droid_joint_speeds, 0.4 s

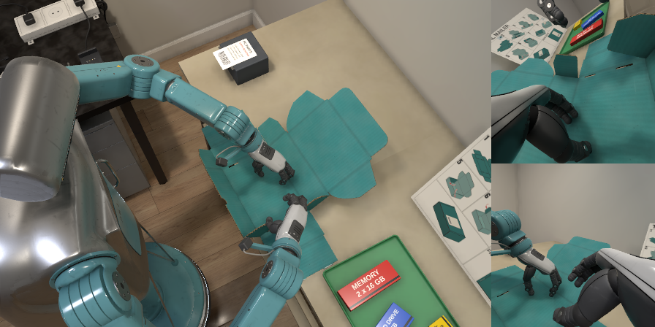R joints 18 37 -12 116 70 -57 14, 474 -147 135, -2 65 -76, 92 31 24, 49, tips 15 15 125, 21 79 125, 4 79 125. L joints 61 19 -73 87 44 -56 20, 524 -8 20, -1 0 -100, -69 72 1, 44, tips 16 -19 124, 21 -79 125, 4 -78 125. Torso joints 280. Base. Camera 267 -524 1209, 16 44 -89, 90 -44 -6

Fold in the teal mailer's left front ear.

[0.23, 0.16, -0.07, -0.05, 0.32, -0.14, -0.67, 0.49, 0.000, 0.000, 0.000, 0.000, 0.000, 0.000, 0.000, 0.000, 0.000, 0.08, 0.26, 0.25, 0.47, 0.23, -0.29, 0.20, 0.52, -0.003, 0.012, 0.000, 0.000, 0.000, 0.000, 0.000, 0.000, 0.000, 0.001, 0.000, 0.000, 0.000]
